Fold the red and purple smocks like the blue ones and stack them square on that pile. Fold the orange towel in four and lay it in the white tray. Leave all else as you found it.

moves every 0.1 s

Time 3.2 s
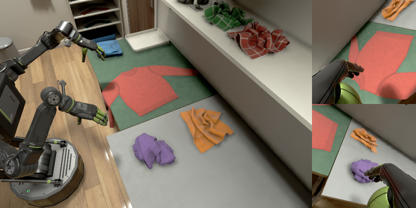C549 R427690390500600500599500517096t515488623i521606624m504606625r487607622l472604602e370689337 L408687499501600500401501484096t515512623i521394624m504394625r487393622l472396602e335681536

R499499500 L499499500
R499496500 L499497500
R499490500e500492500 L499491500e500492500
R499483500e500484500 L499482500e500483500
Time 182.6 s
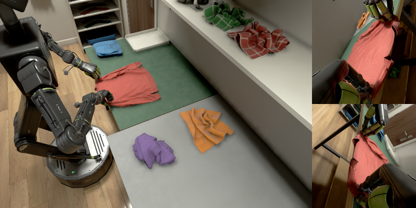C549 R425742462533593516486489598000t515540624i523555626m504553625r487558624l469559612e415678358 L399742518534593514411527536000t517460623i523454624m505453625r487453622l472451609e304698571

Rt500465500i499529499m500531500r501523499l502525499
Rt500477499i499520498m501518499
Rm500507500r501508498l502507498
Rt500499500m500503500
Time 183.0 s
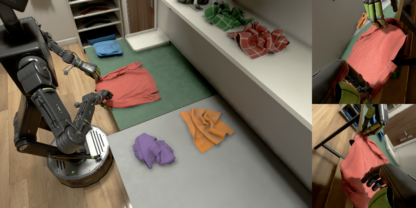C549 R424742462533593516486489598061t515508624i521585625m504584625r488582622l472585610e415678358 L399742518534593514411527536000t517460623i523454624m505453625r487453622l472451609e304698571

Rl501503499
hold
hold
R499493498 L500500500500502501500
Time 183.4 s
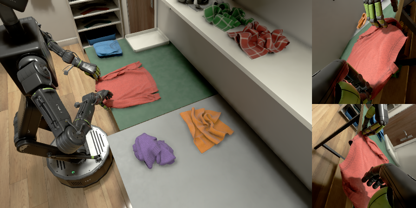C549 R424741462533593516486489598062t515508624i521586625m504586626r488586622l473588609e415678358 L399742518534593514411527536000t517460623i523454624m505453625r487453622l472451609e304698571

R499485495 L500500501500505504500
R502477494 L500499501500507506500
R506472496500502501500 L501499501500508508500
R514469501499505504500 L501500501500508509500
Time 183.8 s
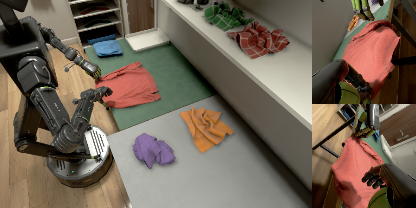C549 R426731460532593515488488599062t515508624i521586625m504586626r488586622l473588609e416672355 L399742518526596511413518546000t517460623i523454624m505453625r487453622l472451609e309695576

R522469506498507507500 L501500501499507508500
R528470510498510509500 L501500501499507507500
R530472513498511509500 L501499501499506507500
R528474514498511508500e520499518 L500499501499505506500
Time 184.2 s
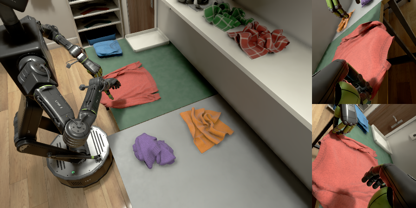C549 R438719464522597508504491600062t515508624i521586625m504586626r488586621l473588609e423669360 L399742518516598508416509554000t517460623i523454624m505453625r487453622l472451609e316691580

R525476516499511507500 L500500500499505505500
R522478519499512506500 L500499500499505504500
R520479522499512505500 L500499500499505504500
R519480526499512504500 L499499501499504504500
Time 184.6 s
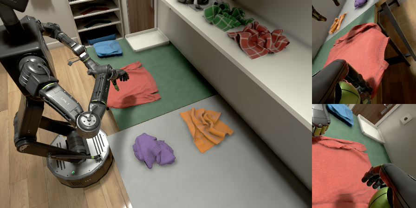C549 R448709473513599503523494597062t515508624i521586625m504586626r488586621l473588609e432671370 L399743518510599505420505560000t517460623i523454624m505453625r487453622l472451609e320689582

R517482528500512504500 L499499500498504503500
R515485528500512503500 L499499500499503502500
R513488526500511502500 L499499500499502502500
R509491520500508502500 L499499500499502501500
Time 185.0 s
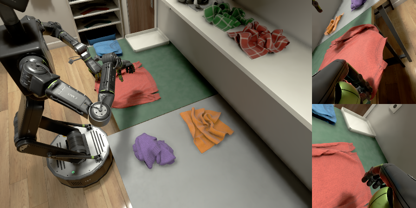C549 R455704485508600501539496592062t515508624i521586625m504586626r488586621l473588609e440674386 L399743519506600503423503564000t517460623i523453624m505453625r487453622l472451609e322688583

R505494514500505501500
R502497507500503500500 L499499499
hold
hold
hold
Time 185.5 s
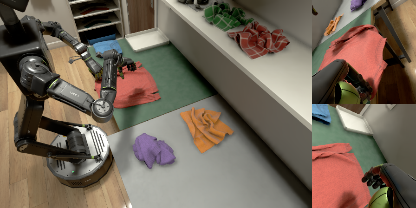C549 R456703487507600500543497590062t515508624i521586625m504586626r488586621l473588609e441674391 L399743518507600503423503564000t517460623i523453624m505453625r487453622l472451609e322687583

hold
L500500499
hold
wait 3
R499500499 L500498500
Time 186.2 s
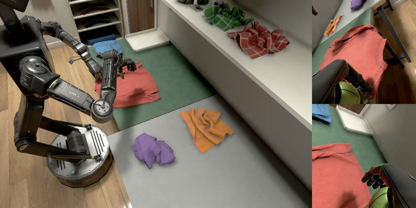C549 R456703487507600500542497590062t515508624i521586625m504586626r488586621l473588609e441674391 L400743518506600503423503564000t517460623i523453624m505453625r487453622l472451609e322688583

R499503499e501502500 Le503500503
R499508499e501507500 Le504504504
R499512500e501513501 L499498499e503508503
R499514500e500516501 Le502510503
